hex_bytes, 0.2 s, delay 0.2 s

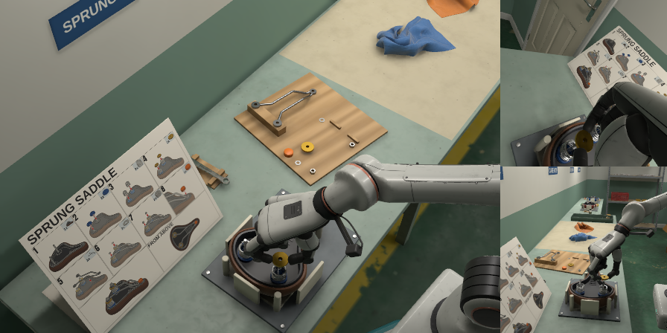R 56 1121 657, -4 100 0, -100 -4 4, 17, tips 24 39 155, 25 91 157, 9 64 89, -14 60 80, -31 59 72. Base. Camera 1256, 0 77 63, 100 1 0

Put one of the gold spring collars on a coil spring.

8057FA822800800800FC6800800800800800800800800800800800800800800800800800800
